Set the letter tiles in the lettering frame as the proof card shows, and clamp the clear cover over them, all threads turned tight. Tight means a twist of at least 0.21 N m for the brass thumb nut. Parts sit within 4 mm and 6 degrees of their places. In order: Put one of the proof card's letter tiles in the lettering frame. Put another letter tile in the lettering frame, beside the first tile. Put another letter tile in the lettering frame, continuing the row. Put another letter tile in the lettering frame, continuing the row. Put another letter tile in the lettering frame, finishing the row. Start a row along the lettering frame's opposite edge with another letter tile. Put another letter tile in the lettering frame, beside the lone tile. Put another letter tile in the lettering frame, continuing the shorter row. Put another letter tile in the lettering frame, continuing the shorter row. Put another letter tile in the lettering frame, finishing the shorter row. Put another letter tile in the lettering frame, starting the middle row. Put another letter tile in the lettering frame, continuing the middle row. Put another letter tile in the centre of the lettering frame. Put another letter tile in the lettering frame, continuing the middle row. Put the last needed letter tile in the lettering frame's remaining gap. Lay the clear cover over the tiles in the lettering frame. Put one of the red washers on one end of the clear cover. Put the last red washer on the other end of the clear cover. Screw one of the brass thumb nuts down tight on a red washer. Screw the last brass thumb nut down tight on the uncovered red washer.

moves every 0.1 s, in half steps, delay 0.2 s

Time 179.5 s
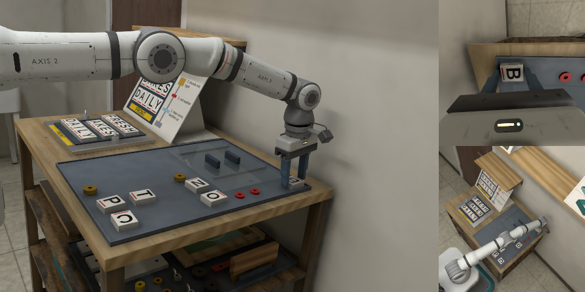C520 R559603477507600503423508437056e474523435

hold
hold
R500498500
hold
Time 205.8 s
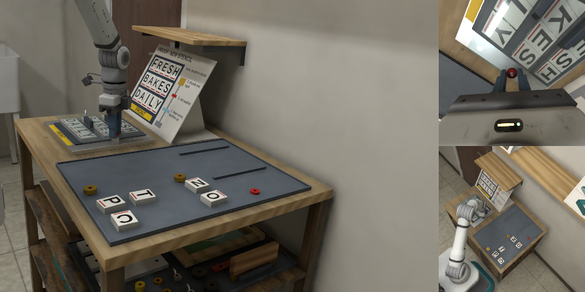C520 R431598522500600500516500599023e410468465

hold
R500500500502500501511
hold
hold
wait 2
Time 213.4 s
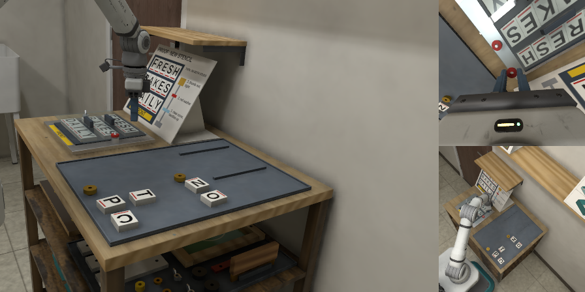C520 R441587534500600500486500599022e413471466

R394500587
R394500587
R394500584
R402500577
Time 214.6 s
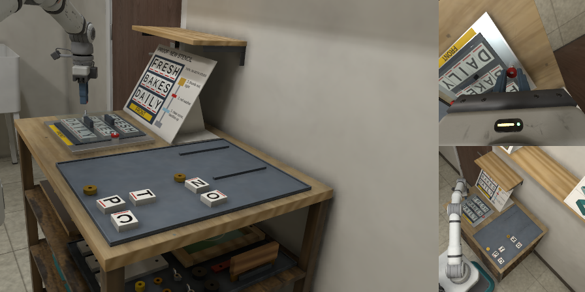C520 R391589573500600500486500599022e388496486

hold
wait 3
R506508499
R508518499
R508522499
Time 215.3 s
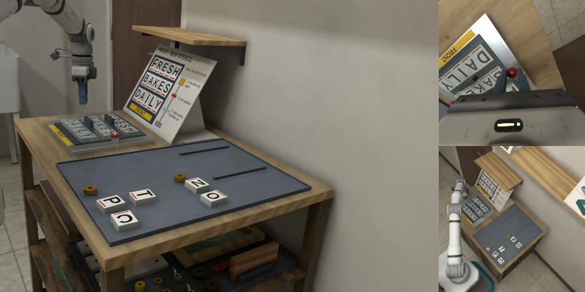C520 R391589573500600500486500599022e388496487

R506518499
R504514501
R502510501
R500510500
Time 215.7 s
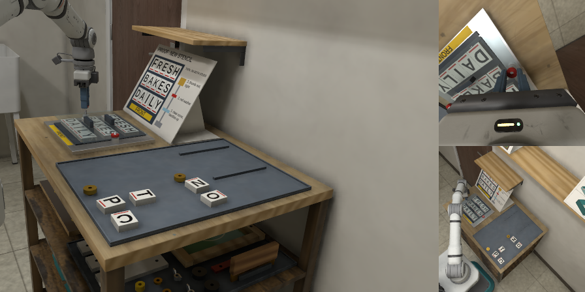C520 R392593573500600500486500599022e388498487

R500510500
R500512500
R500512500
R498512499
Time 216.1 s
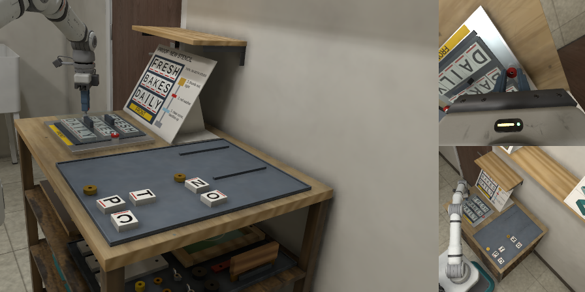C520 R393595573500600500486500599022e389500488

R498510499
R500506500
hold
hold
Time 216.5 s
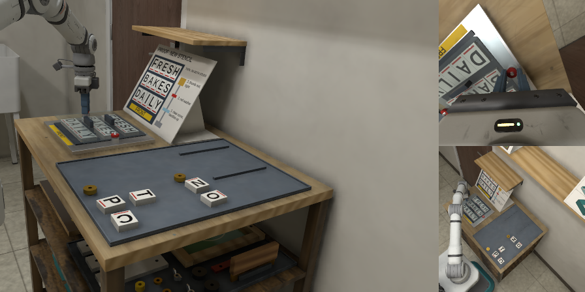C520 R392598573500600500486500599022e389501488

hold
hold
R500500500500500500513
hold
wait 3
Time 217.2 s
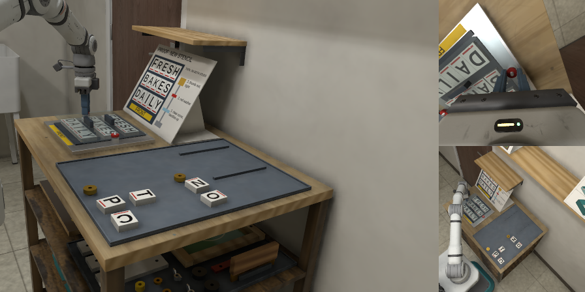C520 R393598573500600500486500599023e389501488

hold
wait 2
R500476497
R503456490500500500506
R516446454
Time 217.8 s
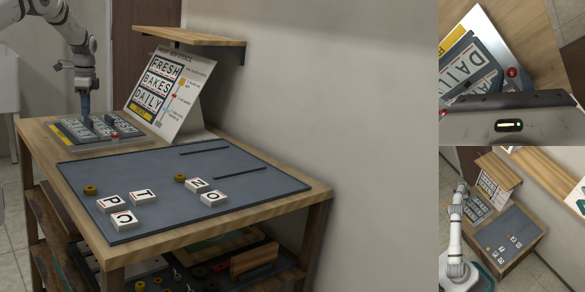C520 R393598573500600500486500599035e389501488

R528456415500498500500
R538470386500494500500
R541484376500492500500
R542496372499490502500
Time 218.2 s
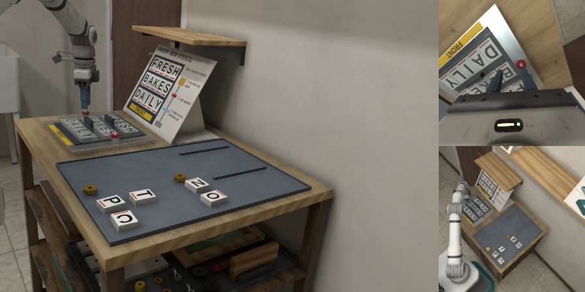C520 R396589565500600500486500599041e390487482

R543498370497490500500
R543500370497490500500
R543500373497488500500
R543500373497488500500
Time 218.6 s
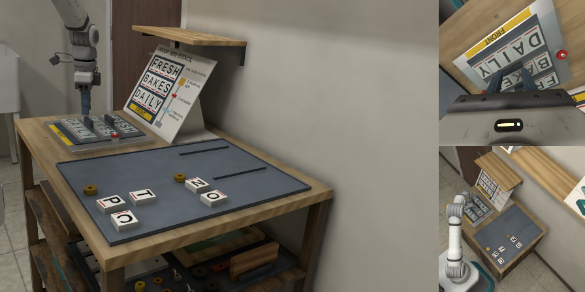C520 R405587539499600501480499598041e395468469

R543500373497488500500
R542500372499488502500
R542500372499488502500
R543500373497488500500
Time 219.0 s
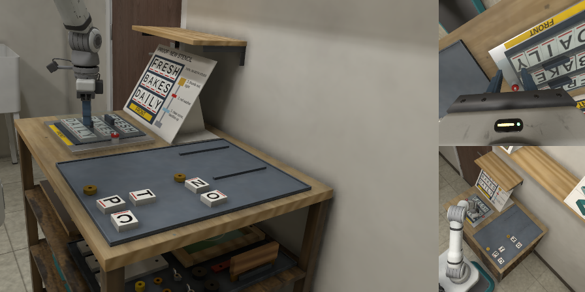C520 R414587513499600500472500596041e400456456

R543500373497488500500
R543500373497488500500
R543500373497490500500
R543502373497490500500
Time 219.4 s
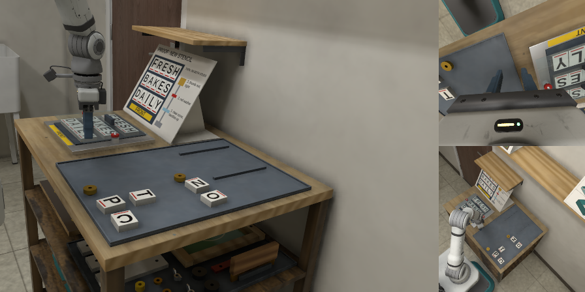C520 R423587486498600499463500593041e405448443

R542506375499490502500
R539516385
R535526402498496499500
R524532432
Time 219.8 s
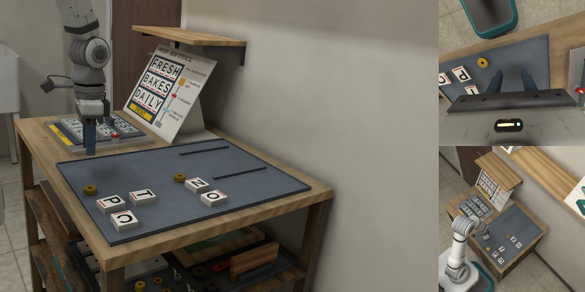C520 R432588460497600498456500590041e411444431

R514530460
R508524483
R504518495
R503510500
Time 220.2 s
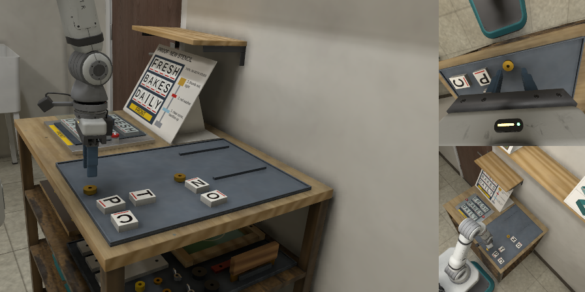C520 R437593445497600498455500589041e419445427

R500504500
hold
hold
hold
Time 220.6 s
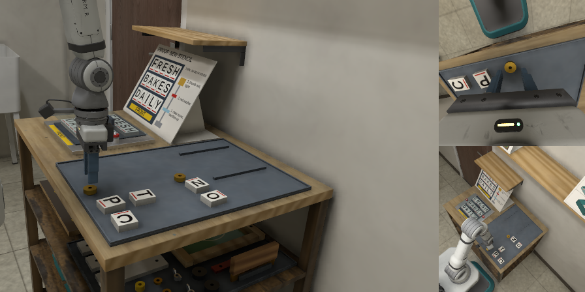C520 R437596444498600498455501589041e422447429

R501508496499500502500
R501516493
R499526494499500502500
R498530496499500502500
R498528499
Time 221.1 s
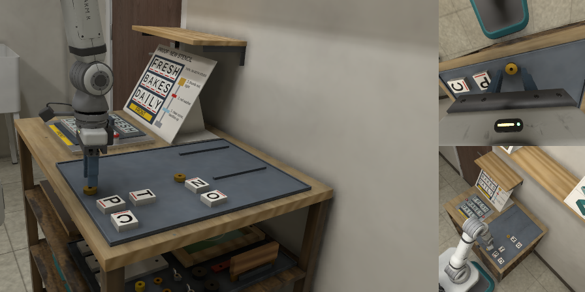C520 R438598444497600497455501589041e423448430

R501522498
R500514500
R500508500
R500504500
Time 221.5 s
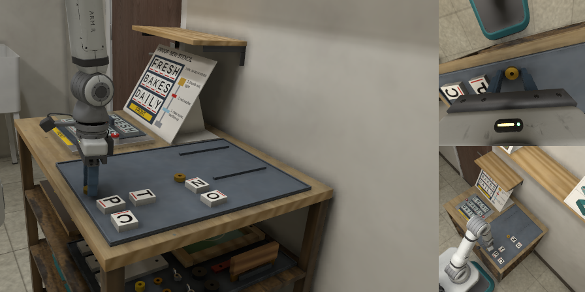C520 R437603443496600497455501589041e428453434

hold
R500500500
R500500500500500500477
hold
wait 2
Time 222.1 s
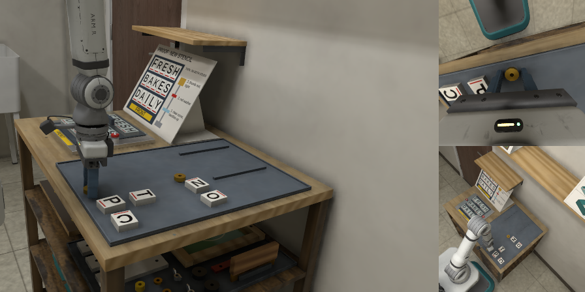C520 R437604443496600497455501589041e429454435

hold
hold
hold
hold
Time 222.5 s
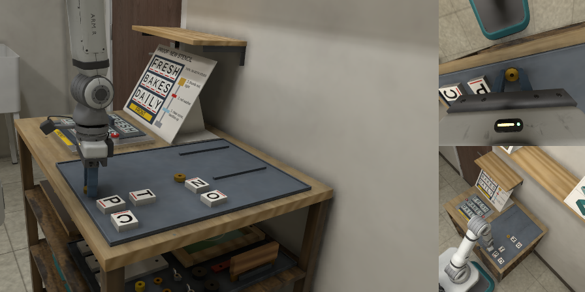C520 R437604443496600497455501589027e429454435

R500476500
R499452504
R496430527500498500500
R494424559500496500500
R492440596500488500500
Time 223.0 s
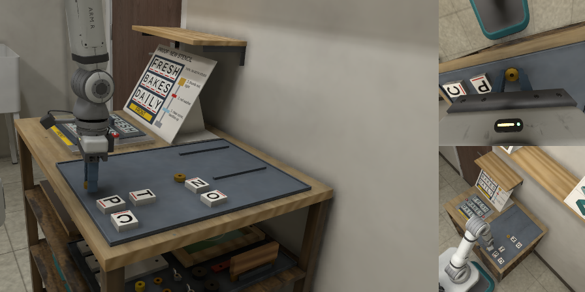C520 R438600444496600497455501589027e425450432

R488464616500482503500
R488486629500480503500
R489494632502480501500
R486498632503478500500
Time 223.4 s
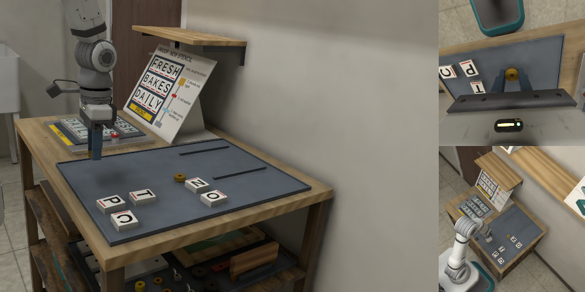C520 R436588460497600496448502585027e414445432

R486500632504478501500
R489502632503478503500
R488502629502480501500
R489504619502484501500
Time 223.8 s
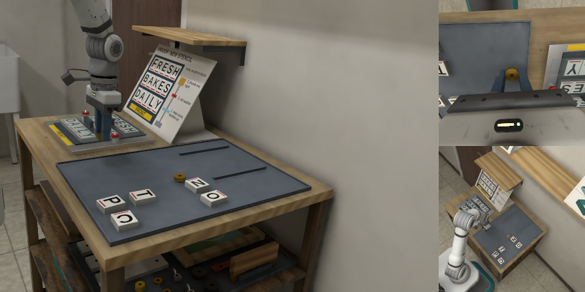C520 R432587488497600496436501577027e411451444

R490504605502488501500
R495504576
R495504550
R497506529
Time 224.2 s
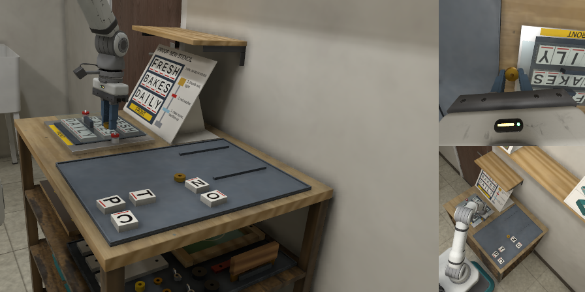C520 R430588512496600496427500569027e409459457

R498504519501500498500
R499504507
hold
hold
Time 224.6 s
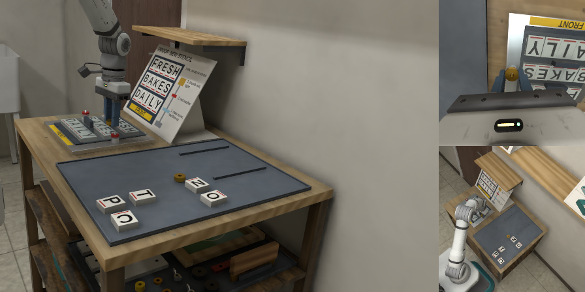C520 R429589520496600497427500568027e409463461

hold
hold
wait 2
R507506508
R514512514
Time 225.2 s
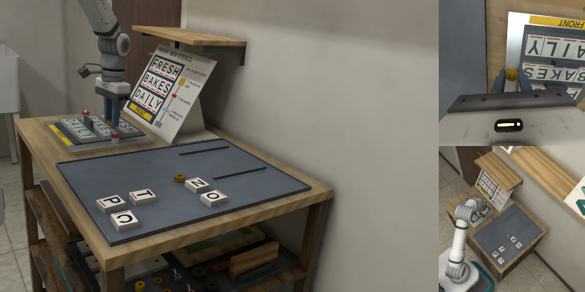C520 R429589520497600497427500568027e409463461

R514518514
R508518506
R502514504
R500510500
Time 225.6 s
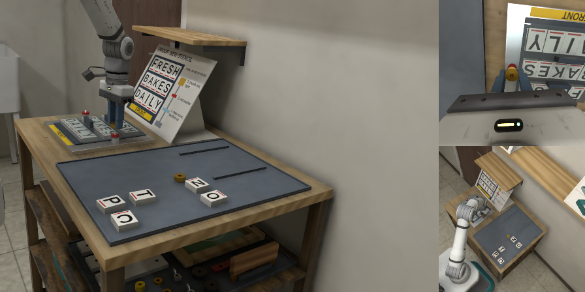C520 R431592522497600497427500568027e410466463

R500508500
R498506499
R500506500
hold
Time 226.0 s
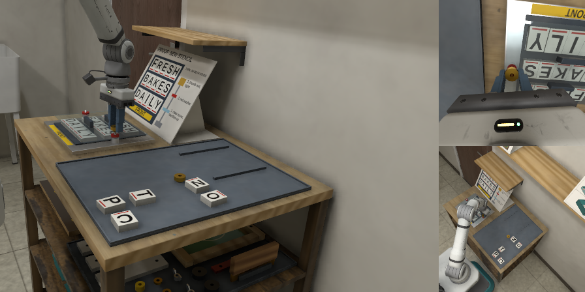C520 R431594523497600497427500568027e411467464

R500502500
hold
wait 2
R500500500500528500500
R500500500500558500500
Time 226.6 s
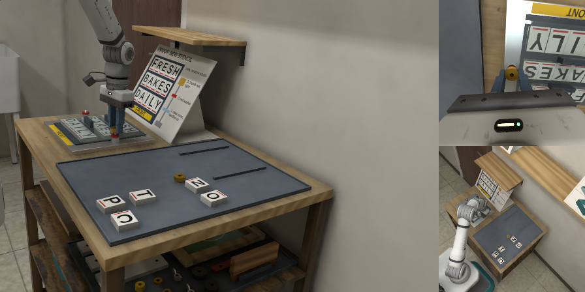C520 R431595523497600497427500568027e411468465

R501498498500588500500
R500498500500606500500
R500498500500616500500
R500498500502618501500
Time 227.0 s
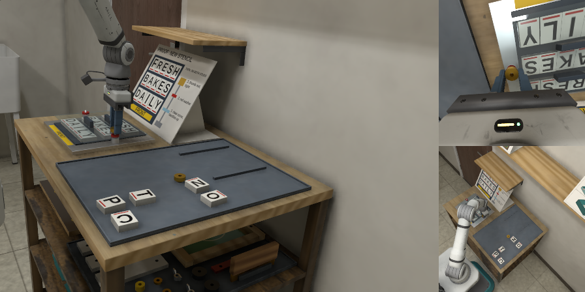C520 R431595523496600498455500590027e411468465

R500498500502618501500
R500498500502618501500
R500498500500618500500
R499498502500618500500
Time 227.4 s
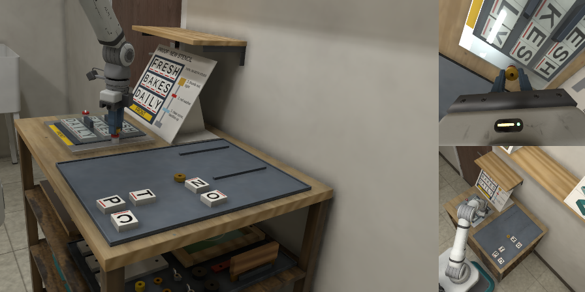C520 R431595522496600502536500593027e411467463

R499498502502618501500
R499498502502620501500
R499498502500620500500
R500498503500618500500
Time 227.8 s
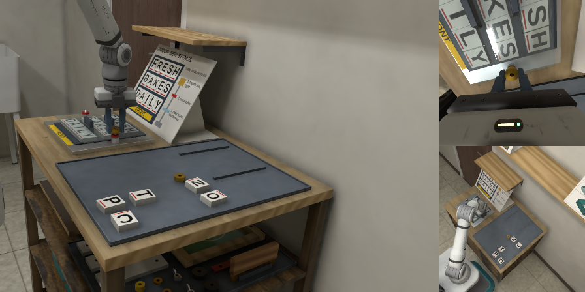C520 R431595522498600505594500535027e411466463

R500498503500618500500
R500498503500618500500
R500498503501618498500
R500498503501618498500
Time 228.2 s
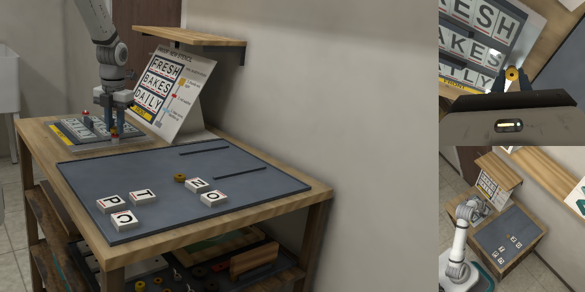C520 R431595522502600504588500453027e409466463

R500498503501618498500
R500498503502618501500
R502498501503618500500
R502498501501620498500
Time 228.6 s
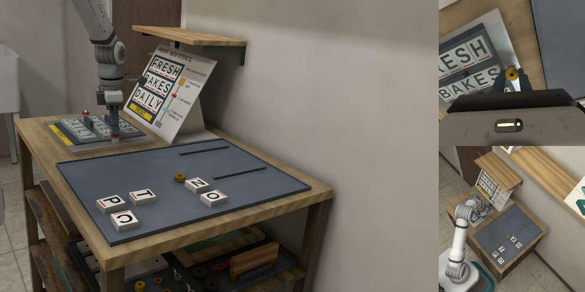C520 R431595522505600501524500403027e408466464

R502498501500620500500
R502498501500618500500
R502498501501618498500
R502498501501614498500
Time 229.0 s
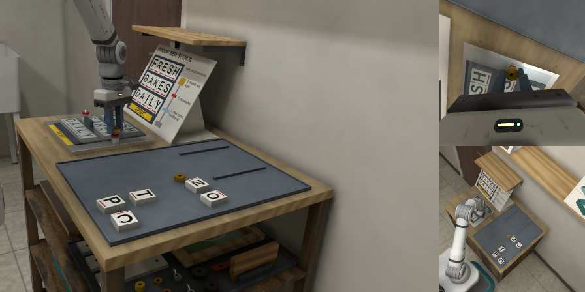C520 R431595523504600497443500418027e409467465

R502498501500592500500
R502498501500566500500
R502498501501536498500
hold
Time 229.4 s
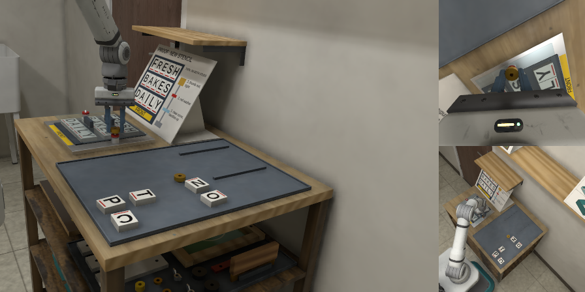C520 R431595523501600495402500481027e410468466

hold
hold
R502498501500498500511
hold
hold
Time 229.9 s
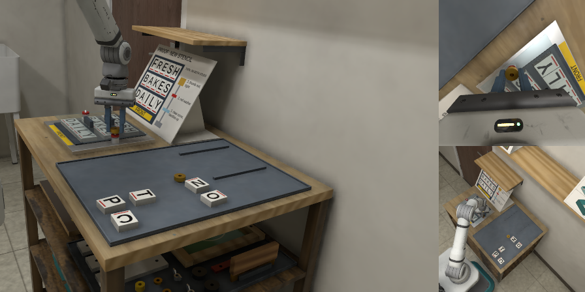C520 R431595523500600495400500497027e410469466

hold
hold
hold
R498500499500486500500
R500498497500458500500
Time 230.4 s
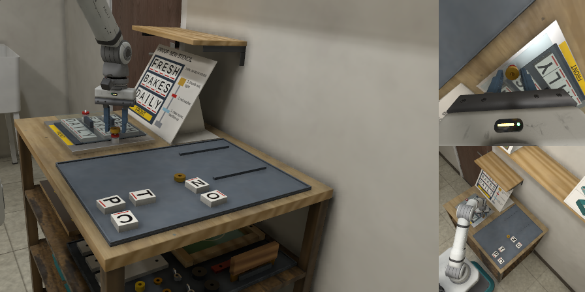C520 R431595523500600495400500496038e410469466

R500498497500428500500
R500498500502402501500
R500500500502388501500
R500500500500382500500
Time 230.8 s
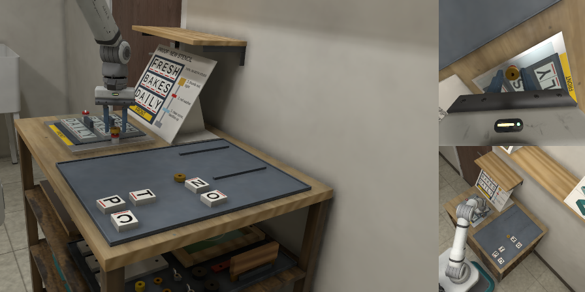C520 R431595523501600495405500469038e410468465

R500500500500382500500
R500500500502382501500
R500500500502382501500
R500498500500382500500
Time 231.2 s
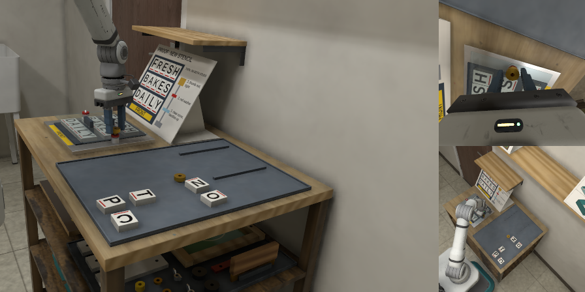C520 R431595523504600498458500409038e409467465

R500498500499382502500
R500500500499382502500
R500500500499382502500
R498500499500382500500
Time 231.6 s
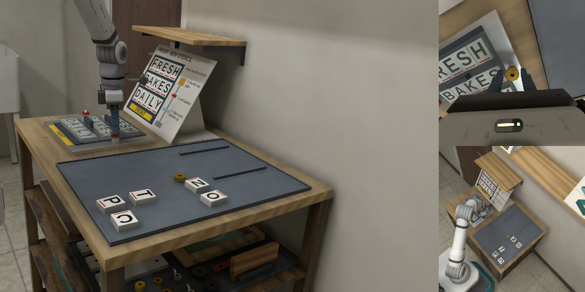C520 R431595523503600501539500408038e409466464

R498500499498382499500
R500500500498382499500
R500498500497380500500
R500498500499382502500
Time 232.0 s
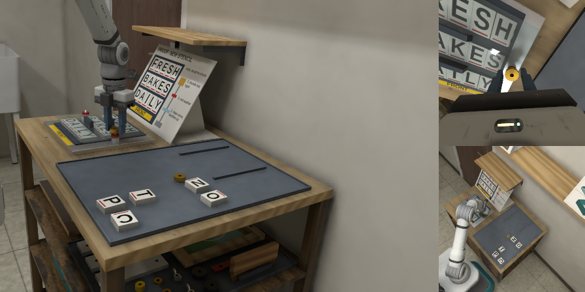C520 R431595523501600503595500468038e410466463

R500500500500382500500
R500500500498382499500
R500500500498382499500
R500500500498382499500
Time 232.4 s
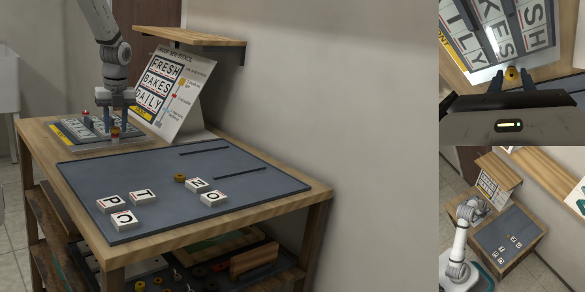C520 R431595523499600502587500549038e410467464

R500500500501382498500
R498500499501380498500
R498500499501382498500
R500500500498382499500
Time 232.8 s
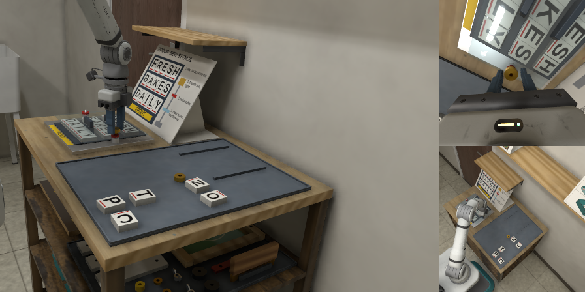C520 R431595523499600500521500598038e410467464

R500498500500396500500
R500498500500420500500
R501500498501450498500
R500500500
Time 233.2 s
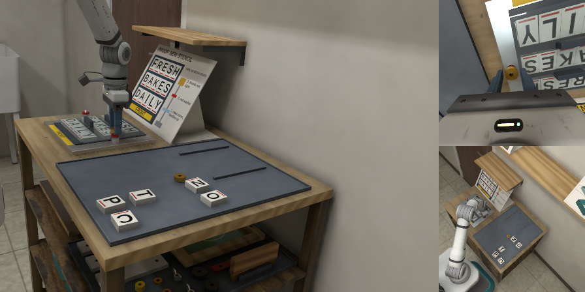C520 R431595523500600500443500582038e410467464

R500500500500494500480
hold
hold
hold
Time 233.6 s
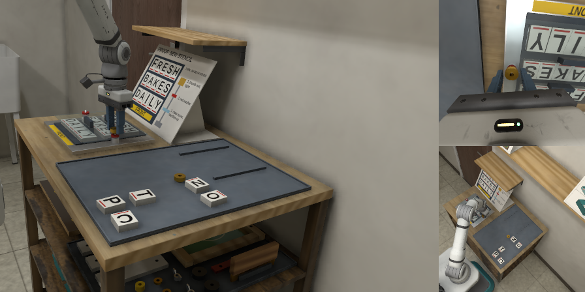C520 R431595523500600500426500568038e410467464

hold
hold
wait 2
R500500500500528500500
R500500500500560500500
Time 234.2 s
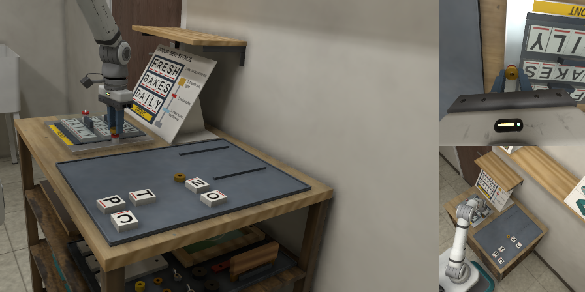C520 R431595523500600500426500568027e410467464

R500500500500590500500
R500500500500606500500
R500500500500616500500
R499500502500618500500
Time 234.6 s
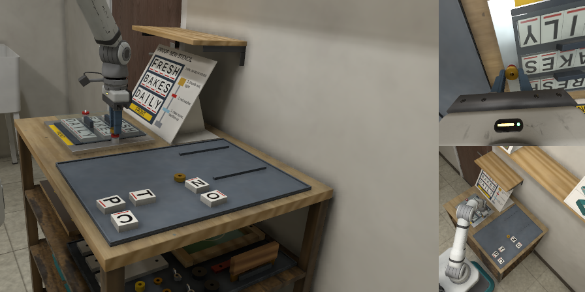C520 R431595523500600500456500590027e410467464

R499500502500618500500
R499500502500618500500
R499500502500618500500
R499500502500618500500
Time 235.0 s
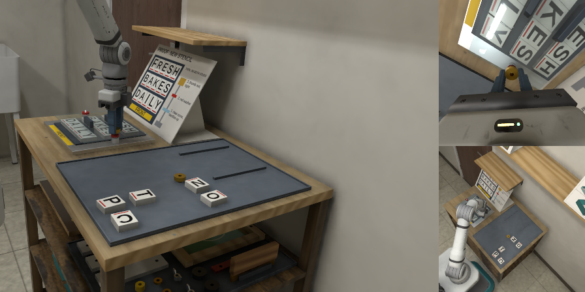C520 R432595522500600500536500593027e410467464

R500500503501620498500
R500500503501620498500
R500500503500618500500
R502500504500618500500
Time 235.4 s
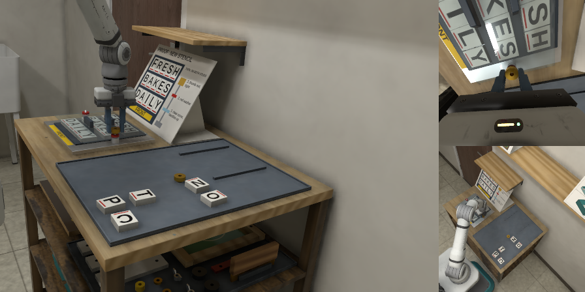C520 R431595522500600500594500535027e410467464

R502500504501618498500
R502500504501618498500
R502500504501618498500
R503500503501618498500
